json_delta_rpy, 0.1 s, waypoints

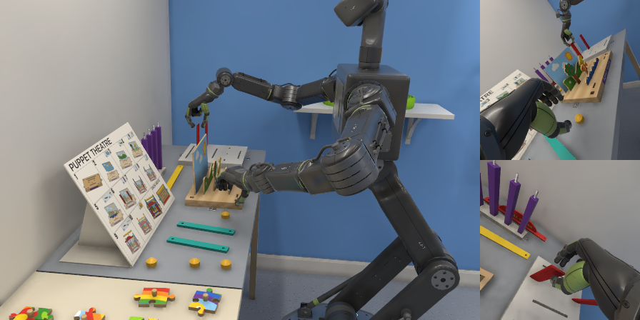R 613 -367 971, 1 0 -100, 100 0 1, 26, tips 15 26 124, 24 67 125, 6 67 126, -10 40 66, -21 39 60. L 400 150 897, 31 -38 -87, -54 68 -49, 45, tips 15 -17 124, 21 -76 125, 4 -77 125, -12 -78 122, -27 -79 109. Base. Camera 263 1333 1413, 10 -94 -32, -99 -11 2

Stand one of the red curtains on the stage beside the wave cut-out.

{"right": {"position": {"x": -0.5, "y": -0.4, "z": -12.9}, "rotation": {"roll": -0.1, "pitch": -0.4, "yaw": -0.1}, "grip": 0.28, "thumb": {"thumb_x": 0.0, "thumb_y": 0.1, "thumb_z": 0.0}, "index": {"index_x": 0.4, "index_y": 0.5, "index_z": 0.5}, "middle": {"middle_x": -0.1, "middle_y": 0.2, "middle_z": 0.1}, "ring": {"ring_x": 0.0, "ring_y": 0.0, "ring_z": -0.4}, "little": {"little_x": 0.6, "little_y": 0.1, "little_z": -0.5}}, "left": {"position": {"x": -0.4, "y": 0.1, "z": 0.0}, "rotation": {"roll": 0.0, "pitch": 0.3, "yaw": 0.2}, "thumb": {"thumb_x": 0.1, "thumb_y": 0.3, "thumb_z": 0.0}, "index": {"index_x": -0.1, "index_y": 0.2, "index_z": 0.0}, "middle": {"middle_x": 0.0, "middle_y": -0.1, "middle_z": 0.0}, "ring": {"ring_x": 0.0, "ring_y": 0.0, "ring_z": -0.1}, "little": {"little_x": 0.1, "little_y": -0.2, "little_z": 0.4}}, "base": {"forward": -0.1, "left": -0.1, "turn_left": 0.0}}
